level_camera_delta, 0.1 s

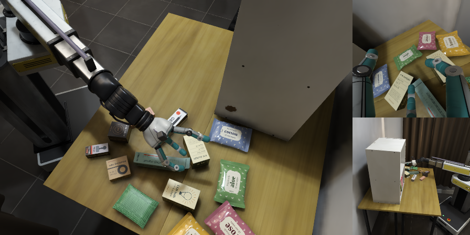R 28 703 287, 74 51 -43, -66 68 -32, 104, tips 0 -84 146, 36 21 147, -46 27 151. Camera 1593, 0 86 51, 100 0 0

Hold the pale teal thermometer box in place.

R489525509527500503499t500499500i500500500m502499499
